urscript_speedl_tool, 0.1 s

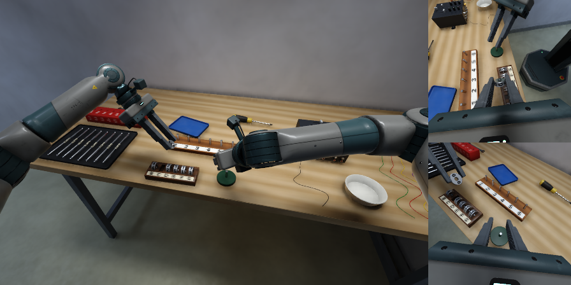R 29 462 470, -28 73 63, 91 0 41, 37. L -152 422 512, 59 79 -18, -24 -3 -97, 31. Camera 555, 0 64 77, 100 0 0

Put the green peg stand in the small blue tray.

speedl(in_tool([-0.015, 0.002, -0.009, 0.13, 0.03, -0.15]), a=5) # right
rq_move(151) # right
speedl(in_tool([0.078, -0.018, 0.010, -0.11, 0.65, 0.07]), a=5) # left
rq_move(218) # left
